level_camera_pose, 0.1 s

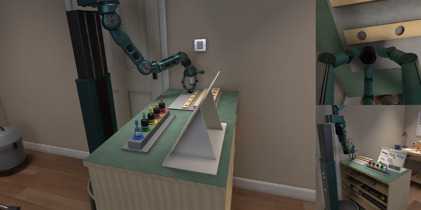R 208 429 1544, 0 100 0, -86 0 -52, 43, tips 0 -30 153, 27 15 152, -25 15 153. Base. Camera 1332, -2 33 94, 100 7 0
R552607636500600500414500448043t500500500i500500500m500500500 B500500500

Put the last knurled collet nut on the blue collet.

R552610636500600500414500448034t500505500i496498500m505497500
